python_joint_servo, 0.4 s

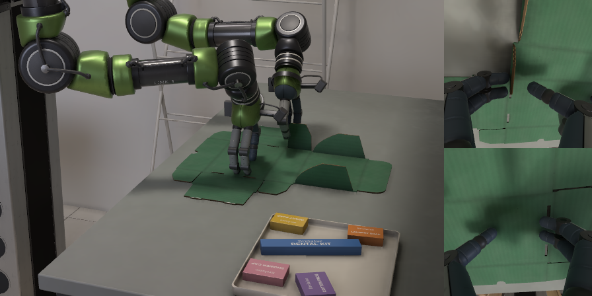R joints -17 -3 98 37 -79 108, 444 -48 13, 4 -1 -100, -8 -100 0, 62, tips 0 -40 139, 12 39 140, -12 39 140. L joints -5 5 90 47 -89 92, 509 88 32, 8 -12 -99, -6 -99 12, 25, tips 0 22 130, 12 -20 131, -12 -21 131. Torso joints 718. Base. Camera 701 -1410 558, -21 91 -35, 97 23 2
right.servo_j([-0.289, -0.048, 1.709, 0.639, -1.378, 1.890])
right.gripper.move(0.062)
right.move_thumb(0.000, -0.040, 0.139)
right.move_index(0.012, 0.039, 0.140)
right.move_middle(-0.012, 0.039, 0.140)
left.servo_j([-0.085, 0.093, 1.571, 0.816, -1.550, 1.601])
left.gripper.move(0.025)
left.move_thumb(0.000, 0.022, 0.130)
left.move_index(0.012, -0.020, 0.131)
left.move_middle(-0.012, -0.021, 0.131)
torso.move(0.718)
base.move(0.000, 0.000, 0.000)

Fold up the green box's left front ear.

right.servo_j([-0.283, -0.052, 1.684, 0.649, -1.354, 1.861])
right.gripper.move(0.066)
right.move_thumb(0.000, -0.043, 0.139)
right.move_middle(-0.012, 0.044, 0.143)
left.servo_j([0.018, -0.122, 1.780, 0.822, -1.684, 1.547])
left.move_index(0.012, -0.019, 0.131)
left.move_middle(-0.012, -0.021, 0.130)
torso.move(0.717)
